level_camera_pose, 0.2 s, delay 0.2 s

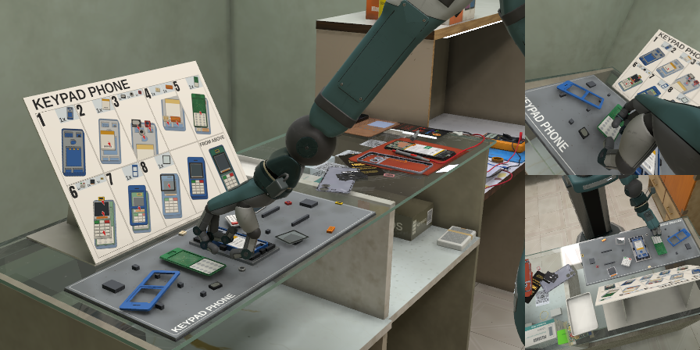R -64 497 1014, -13 98 -16, -89 -4 45, 10, tips 17 29 106, 18 65 108, 6 43 74. Camera 534, 0 33 94, 100 1 0
R484624503487598484411496545010t500500500i500500500m500500500

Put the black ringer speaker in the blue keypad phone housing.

R482627496487598484409495541011
